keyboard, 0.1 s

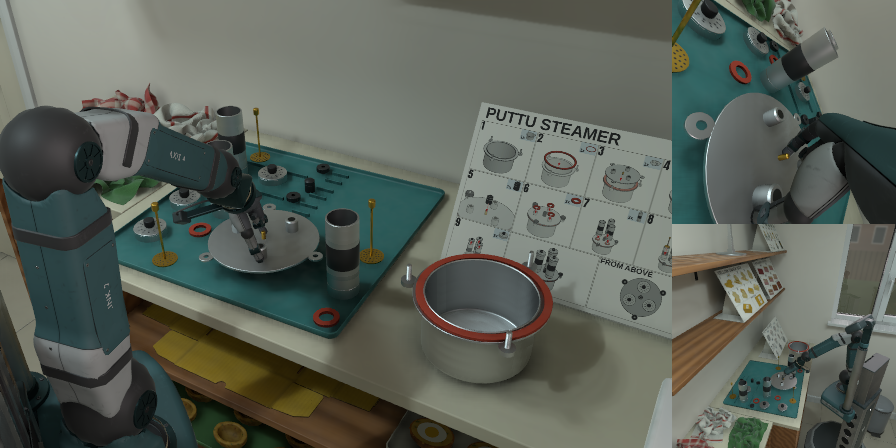R -148 722 1032, 27 96 0, 0 0 100, 46, tips 15 5 124, 15 88 126, 6 44 63. Base. Camera 781, -1 56 83, 100 2 0

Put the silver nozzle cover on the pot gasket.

> d1 r3 x15 middle 0 1 -1
